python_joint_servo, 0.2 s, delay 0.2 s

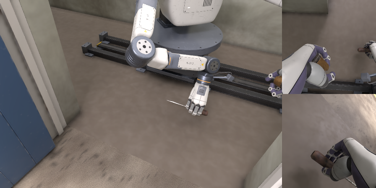R joints 60 26 -103 106 33 -96 125, 437 -98 63, -12 0 -99, 80 -59 -10, 20, tips 14 27 125, 21 62 125, 4 61 125, -13 59 122, -28 59 109. L joints 84 22 -85 65 -82 92 -140, 564 84 283, -74 -9 -66, -67 15 73, 9, tips 15 -30 123, 22 -52 99, 3 -58 116, -12 -51 94, -20 -31 78. Torso joints 21. Base. Camera 977 -542 746, -71 22 -67, 29 96 1
right.servo_j([1.055, 0.448, -1.792, 1.853, 0.571, -1.677, 2.179])
right.gripper.move(0.020)
right.move_thumb(0.014, 0.027, 0.125)
right.move_index(0.021, 0.062, 0.125)
right.move_middle(0.004, 0.061, 0.125)
right.move_ring(-0.013, 0.059, 0.122)
right.move_little(-0.028, 0.059, 0.109)
left.servo_j([1.463, 0.383, -1.482, 1.135, -1.434, 1.607, -2.442])
left.gripper.move(0.009)
left.move_thumb(0.015, -0.030, 0.123)
left.move_index(0.022, -0.052, 0.099)
left.move_middle(0.003, -0.058, 0.116)
left.move_ring(-0.012, -0.051, 0.094)
left.move_little(-0.020, -0.031, 0.078)
torso.move(0.021)
base.move(0.000, 0.000, 0.000)

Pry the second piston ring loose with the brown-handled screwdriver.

right.servo_j([1.152, 0.563, -1.746, 1.953, 0.747, -1.547, 1.863])
right.gripper.move(0.005)
right.move_thumb(0.014, 0.051, 0.117)
right.move_index(0.020, 0.051, 0.121)
right.move_middle(0.004, 0.054, 0.122)
right.move_ring(-0.012, 0.053, 0.120)
left.servo_j([1.462, 0.382, -1.483, 1.137, -1.436, 1.603, -2.440])
left.gripper.move(0.000)
left.move_thumb(0.012, -0.037, 0.122)
left.move_index(0.022, -0.052, 0.098)
left.move_middle(0.003, -0.057, 0.116)
left.move_ring(-0.011, -0.048, 0.091)
left.move_little(-0.017, -0.032, 0.079)
